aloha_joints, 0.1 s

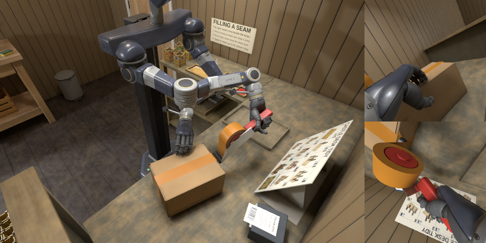R joints -7 89 -90 54 42 -89 -92, 675 -30 267, 88 -46 -10, -11 1 -99, 0, tips 43 71 89, 22 55 124, 7 28 79, -9 27 78, -19 29 76. L joints -5 45 -82 89 -11 -41 72, 399 -271 142, 25 -55 -80, -61 55 -57, 48, tips 15 -15 125, 21 -78 125, 4 -79 125, -12 -79 121, -27 -81 109. Torso joints 613. Base. Camera 833 -681 862, -52 53 -67, 74 68 -3
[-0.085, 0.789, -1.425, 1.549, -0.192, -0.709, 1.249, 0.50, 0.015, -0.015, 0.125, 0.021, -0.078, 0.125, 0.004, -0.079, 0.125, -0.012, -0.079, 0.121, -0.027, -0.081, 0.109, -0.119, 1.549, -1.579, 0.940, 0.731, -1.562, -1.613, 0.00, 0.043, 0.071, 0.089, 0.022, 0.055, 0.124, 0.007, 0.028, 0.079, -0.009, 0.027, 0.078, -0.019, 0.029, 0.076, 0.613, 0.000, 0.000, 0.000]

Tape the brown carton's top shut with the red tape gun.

[-0.092, 0.793, -1.428, 1.528, -0.156, -0.714, 1.249, 0.35, 0.015, -0.015, 0.125, 0.021, -0.078, 0.125, 0.004, -0.063, 0.122, -0.013, -0.079, 0.122, -0.027, -0.081, 0.109, -0.164, 1.536, -1.595, 0.869, 0.733, -1.566, -1.657, 0.00, 0.041, 0.086, 0.067, 0.022, 0.053, 0.124, 0.006, 0.028, 0.074, -0.009, 0.026, 0.072, -0.017, 0.028, 0.069, 0.613, 0.000, 0.000, 0.001]
